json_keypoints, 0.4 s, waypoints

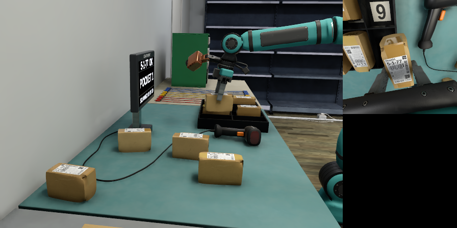R 565 144 970, 17 12 -98, -51 86 1, 51. Camera 143 1335 1219, 46 -85 -26, -88 -48 2
{"arm": {"points": [544.7, 130.1, 1087.7, 583.5, 113.8, 969.8, 546.9, 174.8, 970.8]}}

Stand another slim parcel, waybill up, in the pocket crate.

{"arm": {"points": [564.8, 95.8, 1086.2, 600.4, 73.4, 968.8, 576.3, 136.3, 968.9]}}
